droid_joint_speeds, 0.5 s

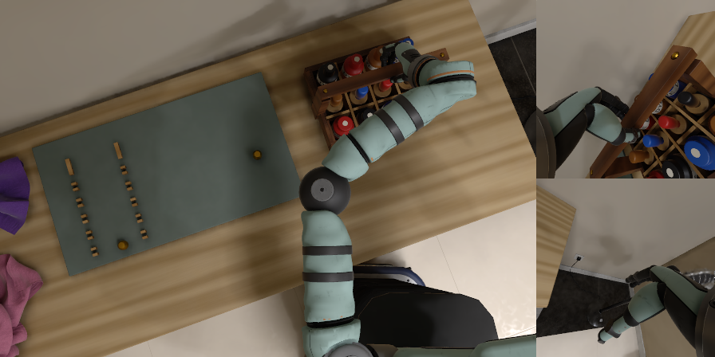R joints 126 121 -97 131 -124 89 -152, 419 -405 1052, 0 0 -100, 96 -30 0, 81, tips 13 -10 103, 18 89 104, 3 90 105. L joints 97 29 -60 65 85 -121 103, 670 102 974, -8 22 -97, -95 -31 0, 22, tips 13 -22 105, 18 -55 105, 4 -56 105. Torso joints 181. Base. Camera 315 356 1978, 12 0 -99, 1 -100 0

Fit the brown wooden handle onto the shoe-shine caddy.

[0.00, 0.00, 0.00, 0.00, 0.00, 0.00, 0.00, 0.00, 0.000, 0.000, 0.000, 0.000, 0.000, 0.000, 0.000, 0.000, 0.000, -0.03, -0.01, -0.01, 0.00, -0.03, 0.03, -0.01, 0.71, -0.002, 0.026, 0.006, 0.001, -0.018, 0.004, 0.000, -0.010, 0.002, 0.000, 0.000, 0.000, 0.000]
